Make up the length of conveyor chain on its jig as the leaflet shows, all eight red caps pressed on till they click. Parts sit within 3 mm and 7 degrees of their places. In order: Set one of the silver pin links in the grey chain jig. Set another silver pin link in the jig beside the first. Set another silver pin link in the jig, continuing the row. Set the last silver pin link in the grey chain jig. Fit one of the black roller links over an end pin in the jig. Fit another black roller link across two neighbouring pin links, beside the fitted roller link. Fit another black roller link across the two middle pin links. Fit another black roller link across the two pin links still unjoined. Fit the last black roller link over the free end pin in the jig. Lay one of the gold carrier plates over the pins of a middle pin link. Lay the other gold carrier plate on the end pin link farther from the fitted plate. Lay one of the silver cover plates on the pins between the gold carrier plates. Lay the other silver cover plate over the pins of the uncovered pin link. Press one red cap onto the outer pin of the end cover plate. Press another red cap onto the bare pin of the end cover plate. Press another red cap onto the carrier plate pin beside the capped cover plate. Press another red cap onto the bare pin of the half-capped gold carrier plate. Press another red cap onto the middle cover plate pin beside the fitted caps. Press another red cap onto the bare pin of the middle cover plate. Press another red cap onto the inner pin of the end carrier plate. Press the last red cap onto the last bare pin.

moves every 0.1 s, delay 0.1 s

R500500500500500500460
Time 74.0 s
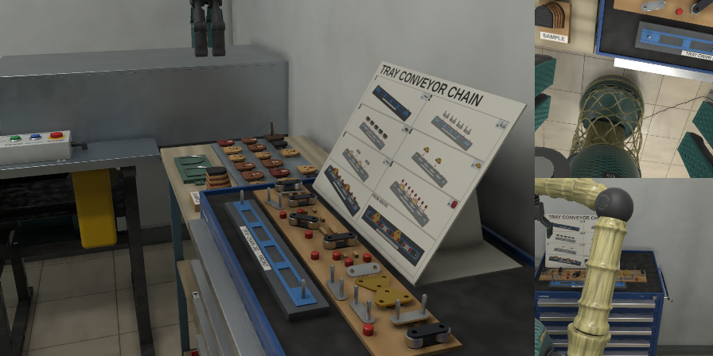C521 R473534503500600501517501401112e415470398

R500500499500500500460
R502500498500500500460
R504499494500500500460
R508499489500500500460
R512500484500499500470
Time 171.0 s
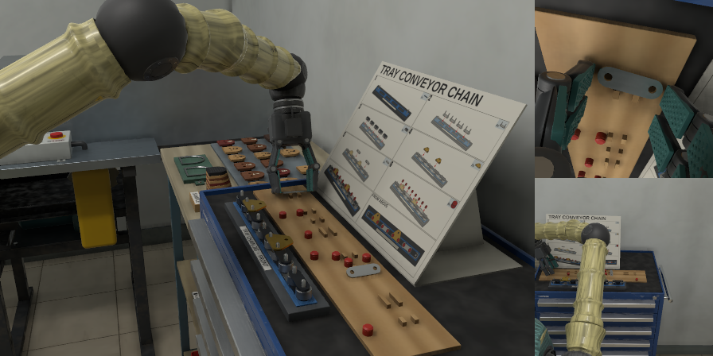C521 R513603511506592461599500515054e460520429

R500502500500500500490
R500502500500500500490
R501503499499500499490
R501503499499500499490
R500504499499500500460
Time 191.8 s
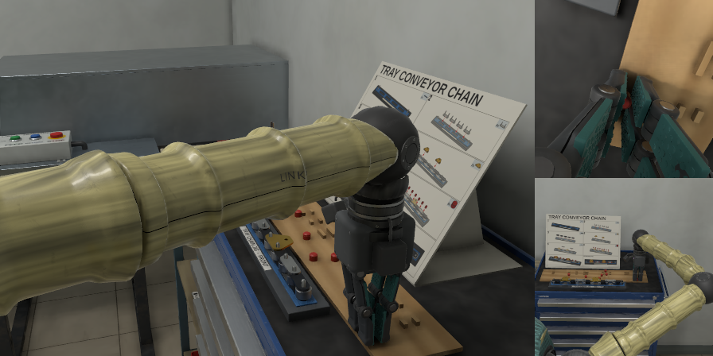C521 R531604395501600500596499529008e438542319

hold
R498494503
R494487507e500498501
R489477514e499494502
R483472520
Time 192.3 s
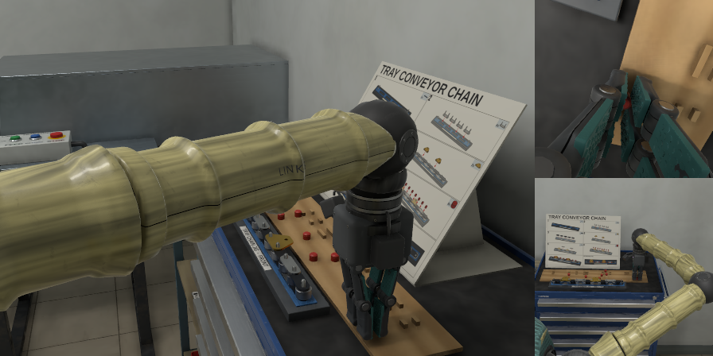C521 R530602396501600501596499529008e438541319

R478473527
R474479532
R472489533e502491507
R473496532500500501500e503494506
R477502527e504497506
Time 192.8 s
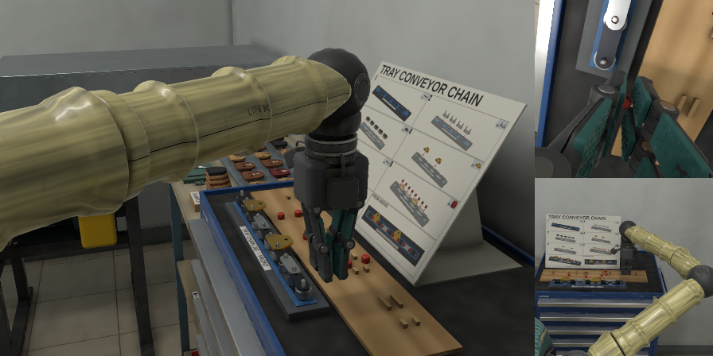C521 R518590411502600500596498529008e437535322

R481504523
R487505516
R493505509
R497504504
hold
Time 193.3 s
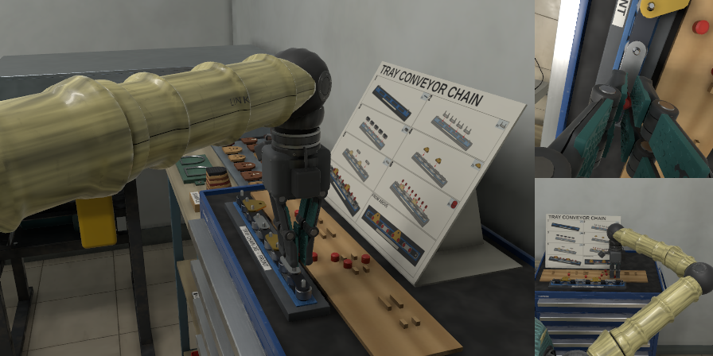C521 R509592421501600500596499529007e439533324

hold
hold
R499500501
R500503501
R500504501
R500505501
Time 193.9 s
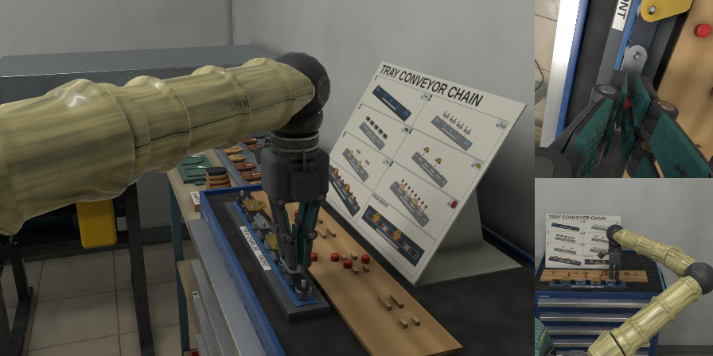C521 R509593422501600500596499529007e439533324

R500505500
R499504500
R499504501
R500505501
R500505501
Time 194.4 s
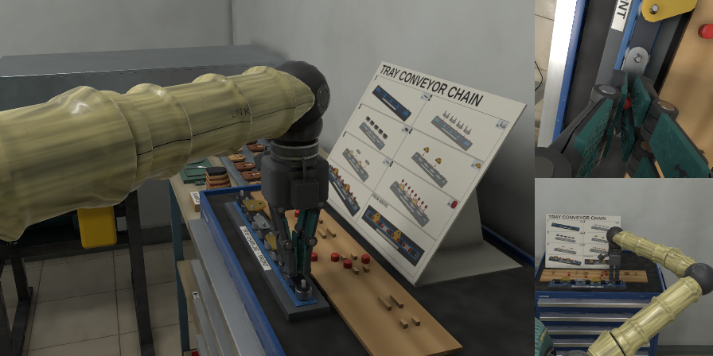C521 R509596422501600500596499529007e439534324

R500507501
R500509500
R500511500
R500513500
R500514501
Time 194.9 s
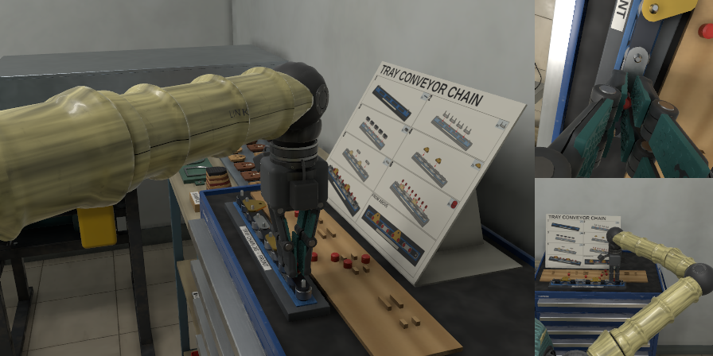C521 R509596421501600501596499529007e439534324

R501501500500500500500
R501501501500500501500
hold
R500501501
hold
hold
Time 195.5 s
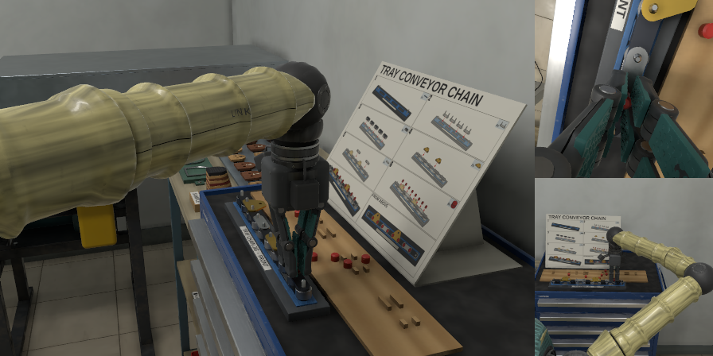C521 R509596422501600500596499529007e439534324

R500501501500500500519
hold
hold
R499500500
hold
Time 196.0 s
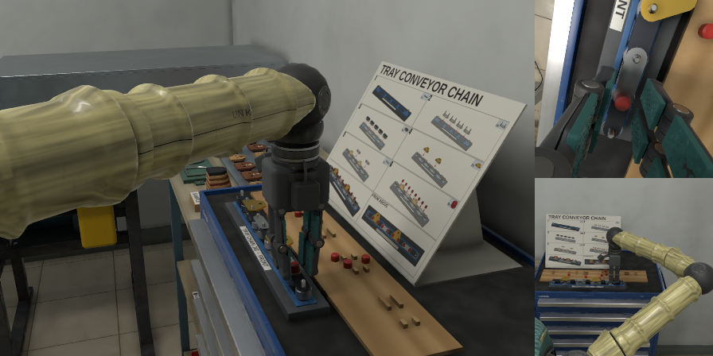C521 R509596422501600500596499529026e439534324

hold
hold
R500494501
R500488501
R503484503
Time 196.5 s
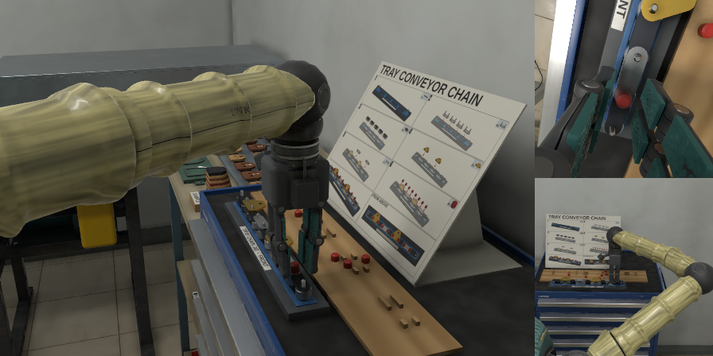C521 R509595421501600500596499529026e439533324

R507484506
R514489511e510496514
R521496516e515497520
R529500521e520497527
R534500524e523499532
